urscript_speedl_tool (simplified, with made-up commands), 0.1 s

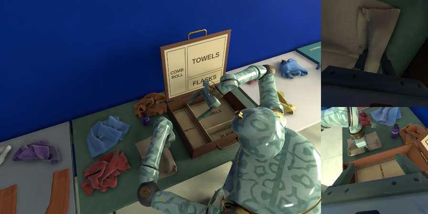R 142 723 607, -74 64 -22, -29 0 96, 110. L -21 909 494, 0 100 1, 92 0 38, 37. Base. Camera 924, -3 75 66, 100 5 0

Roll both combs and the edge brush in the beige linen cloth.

right: speedl(in_tool([0.000, 0.000, 0.000, 0.00, 0.00, 0.00]), a=5)
right: rq_move(0)
left: speedl(in_tool([0.004, -0.005, -0.003, 0.01, -0.02, 0.01]), a=5)
left: rq_move(178)
set_base([0.000, 0.000, 0.00])
